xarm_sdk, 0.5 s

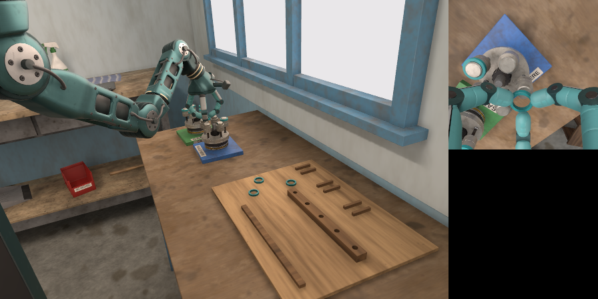R 465 420 138, 0 -1 -100, -95 -30 1, 23, tips 0 -22 136, 16 9 136, -16 10 136. Base. Camera 286 -580 498, 20 88 -43, 96 -27 -10
arm.set_servo_cartesian([465.0, 420.4, 137.7, 179.6, -0.4, -72.3])
arm.set_gripper_position(134)
arm.move_thumb(0.0, -22.1, 135.7)
arm.move_index(16.3, 9.4, 135.8)
arm.move_middle(-16.5, 9.5, 135.6)
base.move(0.0, 0.0, 0.0)

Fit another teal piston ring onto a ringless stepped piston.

arm.set_servo_cartesian([463.2, 417.9, 126.3, 179.7, -0.2, -72.3])
arm.set_gripper_position(51)
arm.move_thumb(0.0, -16.1, 131.9)
arm.move_index(10.3, 4.4, 131.7)
arm.move_middle(-10.4, 4.5, 131.6)
base.move(-0.1, 0.0, 0.0)
